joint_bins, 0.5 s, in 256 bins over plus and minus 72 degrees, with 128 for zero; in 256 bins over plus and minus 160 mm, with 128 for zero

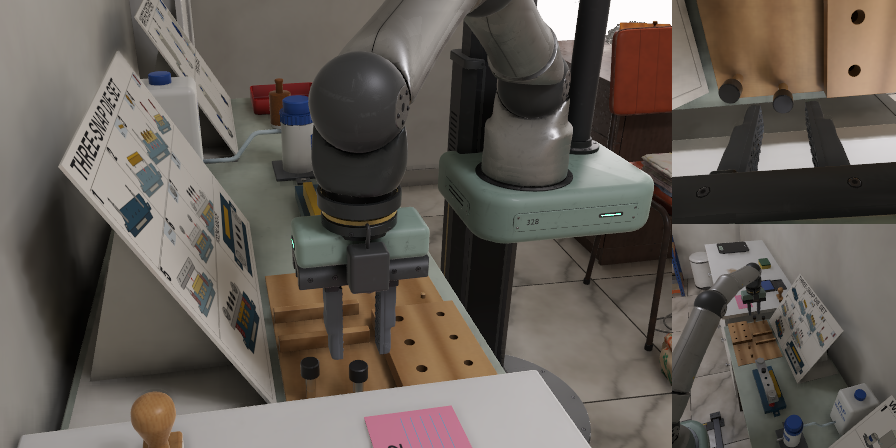R joints 40 52 7 53 -6 75 146, 585 -405 48, 0 0 -100, 0 100 0, 33. Torso joints 407. Camera 1103 -512 421, -89 15 -43, 17 98 -1

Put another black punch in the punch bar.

128 130 127 131 128 123 128 75 128
